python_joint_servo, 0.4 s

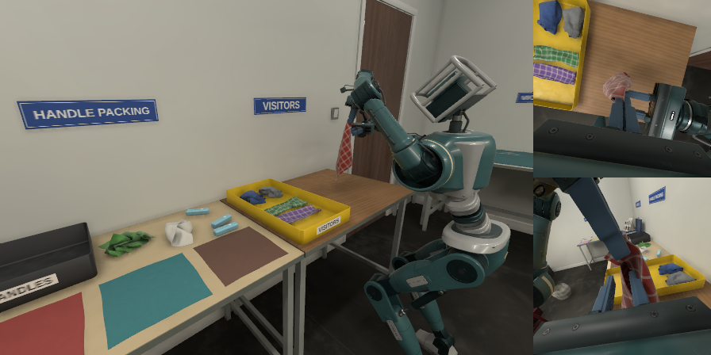R joints 82 36 -61 104 -54 42 -33, 441 49 1126, 1 99 -17, 100 -1 0, 25. L joints 143 14 -105 75 -54 96 56, 450 46 1185, 26 0 -97, -2 -100 -1, 2. Torso joints 286. Base. Camera -260 1133 1287, 76 -58 -30, -62 -79 -2
right.servo_j([1.435, 0.626, -1.067, 1.807, -0.946, 0.729, -0.577])
right.gripper.move(0.025)
left.servo_j([2.488, 0.252, -1.827, 1.306, -0.943, 1.675, 0.978])
left.gripper.move(0.002)
torso.move(0.286)
base.move(0.000, 0.000, 0.000)

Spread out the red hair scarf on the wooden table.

left.servo_j([2.488, 0.251, -1.827, 1.306, -0.943, 1.675, 0.979])
left.gripper.move(0.000)
